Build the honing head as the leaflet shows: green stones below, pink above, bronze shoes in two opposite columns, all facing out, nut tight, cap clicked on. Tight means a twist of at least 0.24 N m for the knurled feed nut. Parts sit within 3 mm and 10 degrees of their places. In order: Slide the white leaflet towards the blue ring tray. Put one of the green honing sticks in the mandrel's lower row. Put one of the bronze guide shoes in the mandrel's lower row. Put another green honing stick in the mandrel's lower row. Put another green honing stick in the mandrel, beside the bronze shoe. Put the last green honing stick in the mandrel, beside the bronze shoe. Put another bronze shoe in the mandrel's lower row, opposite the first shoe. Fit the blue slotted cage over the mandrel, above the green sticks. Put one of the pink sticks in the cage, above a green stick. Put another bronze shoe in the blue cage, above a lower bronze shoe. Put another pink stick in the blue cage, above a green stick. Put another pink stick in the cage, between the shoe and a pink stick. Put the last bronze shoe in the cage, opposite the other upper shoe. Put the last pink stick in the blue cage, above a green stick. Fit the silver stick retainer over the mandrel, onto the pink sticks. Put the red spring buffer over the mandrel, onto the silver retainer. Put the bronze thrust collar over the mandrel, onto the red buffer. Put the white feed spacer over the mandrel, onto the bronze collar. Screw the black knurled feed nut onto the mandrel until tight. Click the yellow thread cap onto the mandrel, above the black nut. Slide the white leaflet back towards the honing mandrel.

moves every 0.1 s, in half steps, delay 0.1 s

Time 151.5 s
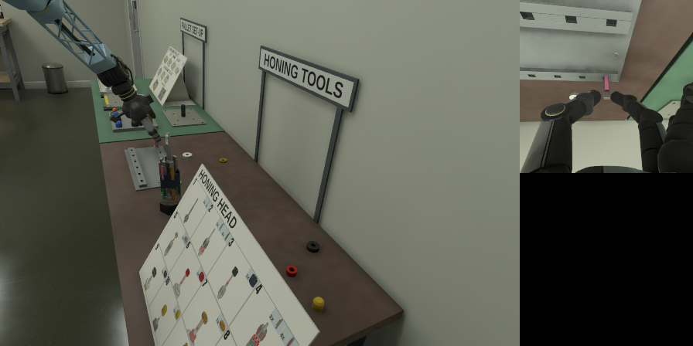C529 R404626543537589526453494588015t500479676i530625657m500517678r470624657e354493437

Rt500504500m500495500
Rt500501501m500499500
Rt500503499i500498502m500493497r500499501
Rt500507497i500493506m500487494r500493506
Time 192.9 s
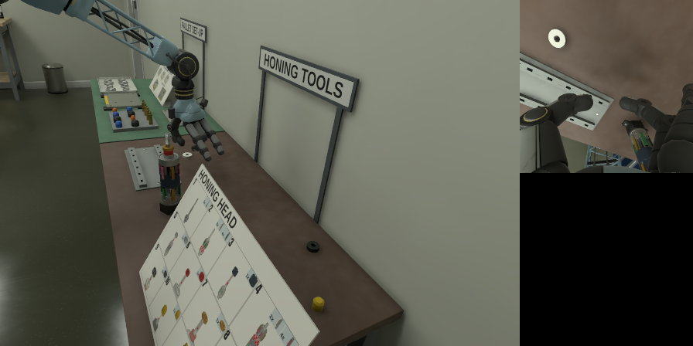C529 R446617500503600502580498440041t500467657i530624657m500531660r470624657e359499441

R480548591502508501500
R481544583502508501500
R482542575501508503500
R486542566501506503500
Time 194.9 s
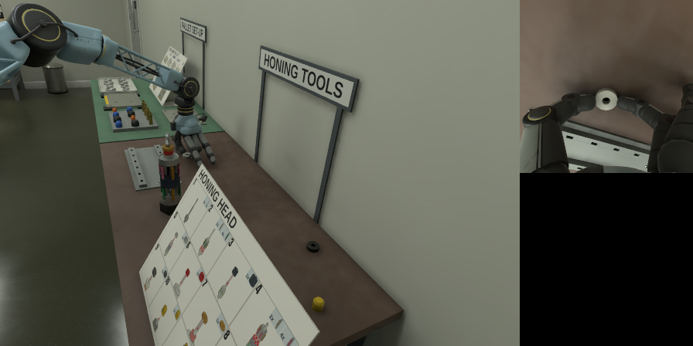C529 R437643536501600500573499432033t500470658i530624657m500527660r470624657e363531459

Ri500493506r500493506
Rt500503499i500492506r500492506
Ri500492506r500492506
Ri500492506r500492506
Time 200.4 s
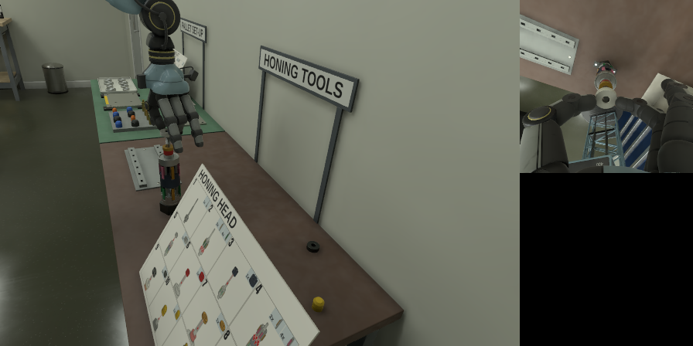C529 R443582447500600499571499430029t500472658i530600674m500524660r470600674e348465402

hold
R500500500
hold
hold
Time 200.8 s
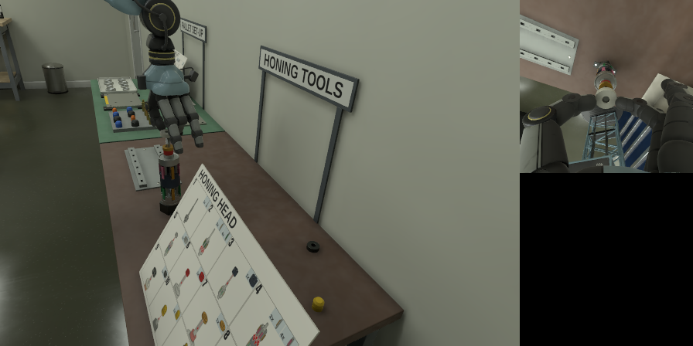C529 R443582447501600499571499430029t500472658i530600674m500524660r470600674e348465402

R500514500
R500530500
R500536500
R500530500t500503499m500496499
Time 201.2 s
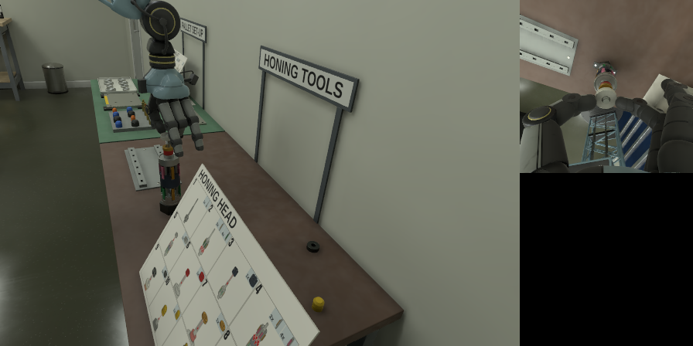C529 R443584447501600499571499430029t500472658i530600674m500524660r470600674e349466403

R500518500t500501500m500499500
R500510500t500499500i500502499m500502500r500502499
Rt500495501i500509495m500506501r500509495
Rm500506501
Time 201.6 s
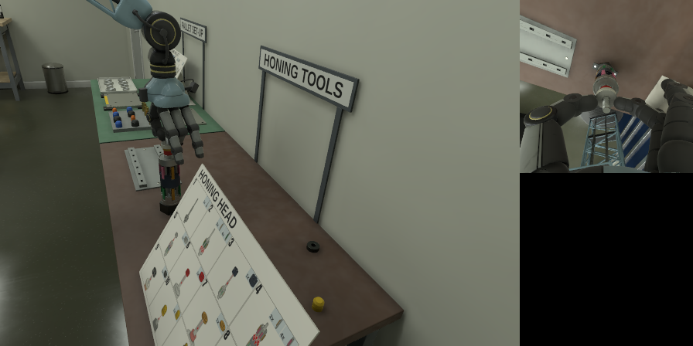C529 R443590447501600499571499429025t500474657i530600674m500522659r470600674e350467405

Rt500494501m500506501
Rt500493502i500505497m500505500r500504497
Rt500494501i500510493m500505500r500509493
Rt500496500i500512491m500504500r500511492
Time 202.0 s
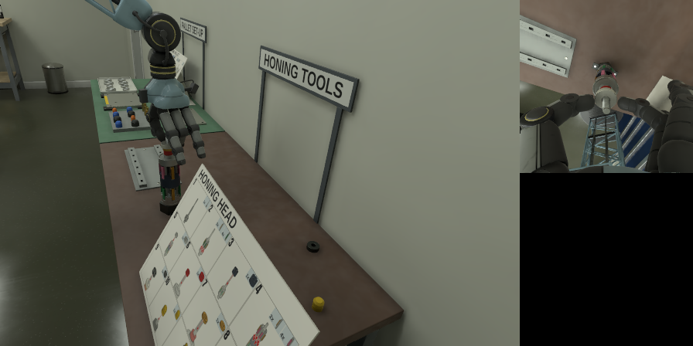C529 R443590447501600499571499429037t500469658i530609669m500529660r470609669e350467405

Ri500511492r500512491
R500498500i500508494r500508493
R506492502500496500500r500504496
R509486504500492500500i500502498r500503497
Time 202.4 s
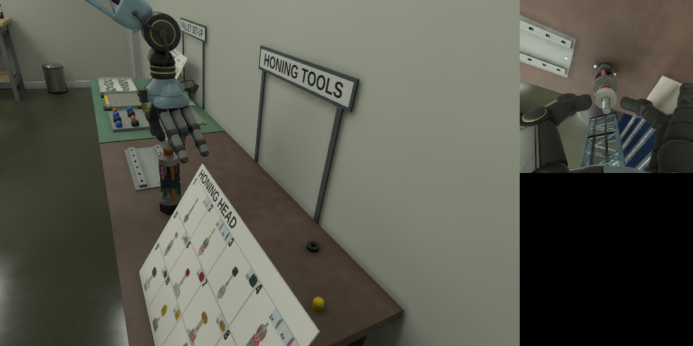C529 R443590447501600499571499429044t500465658i530622660m500533660r470621660e350467405

R507490503r500503497e495506513
R502498501500498500500r500503497e482514527
Ri500503497r500503497e478516532
Rr500503497e478516532
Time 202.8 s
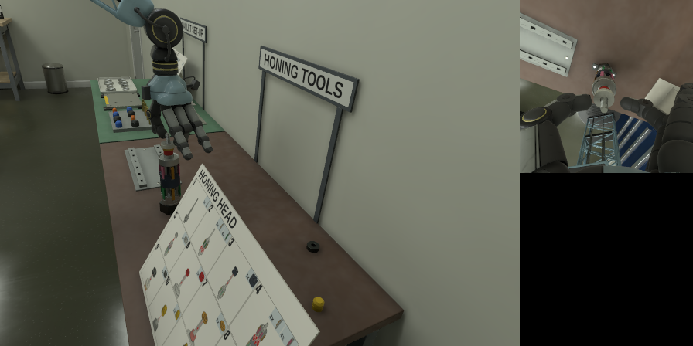C529 R444588448501600499574499432045t500465658i530622659m500533660r470620662e349468408

Rr500503497e479518535
Rr500506495e479522537
R500500500e479522537
Re479524537
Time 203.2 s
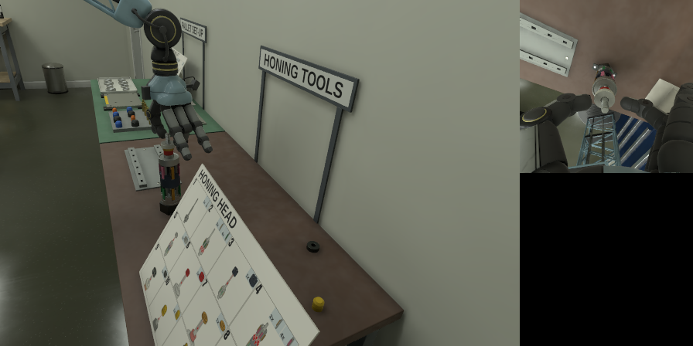C529 R445588448501600500574499432045t500465658i530622659m500533660r470618663e344472415

Rt500499500i500502498m500499500e480526537
R517496507498488499500t500499501
R539490516497470501500t500501500i500501499m500496499r500499501e531514515
R561490520497454501500t500501500i500503497m500499500r500500499e554514511
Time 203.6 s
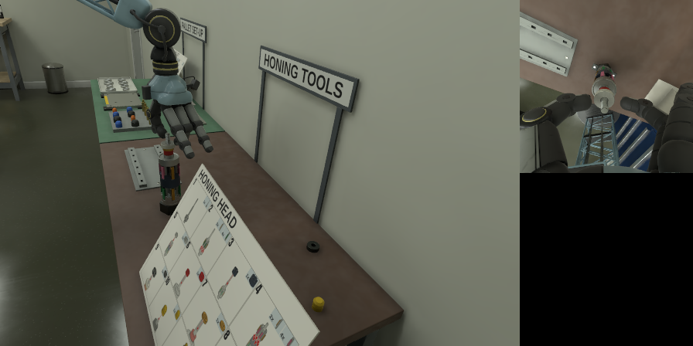C529 R446588448501600499576498435045t500464658i530622660m500532660r470624657e341477422

R573494523497444501500t500500499i500503497m500498500e566516508
R582498521498434499500t500501500i500505496m500502501r500502498e576518505
R593504514500426500500m500502500r500503497e584522502
R595510504500422500500r500503497
